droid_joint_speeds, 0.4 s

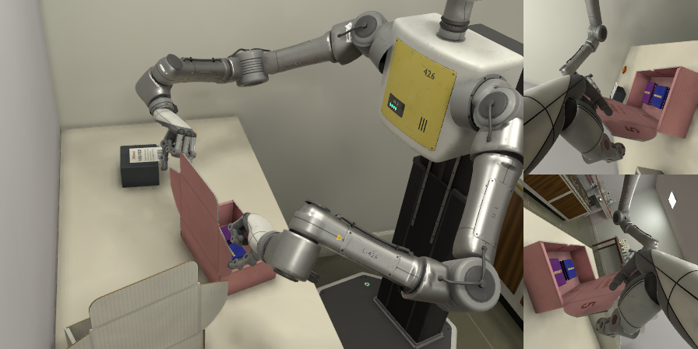R joints 42 47 -22 85 114 -78 -100, 677 -213 202, 37 50 -78, -49 82 29, 32, tips 13 17 134, 16 84 136, 7 47 80, -11 44 71. L joints 39 40 -23 97 102 -69 -86, 666 124 200, 40 -48 -78, 43 85 -30, 32, tips 13 -18 134, 17 -84 135, 7 -47 80, -11 -44 72. Torso joints 778. Base. Camera 1072 908 1037, -41 -70 -58, -89 46 7

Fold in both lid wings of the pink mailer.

[-0.12, -0.04, -0.03, 0.32, -0.19, 0.41, 0.44, 0.69, 0.000, 0.000, 0.000, 0.000, 0.000, 0.000, 0.000, 0.000, 0.000, 0.000, 0.000, 0.000, -0.07, -0.10, -0.09, 0.21, -0.33, 0.34, 0.48, 0.70, 0.000, 0.000, 0.000, 0.000, 0.000, 0.000, 0.000, 0.000, 0.000, 0.000, 0.000, 0.000, 0.000, 0.000, 0.000, 0.000]
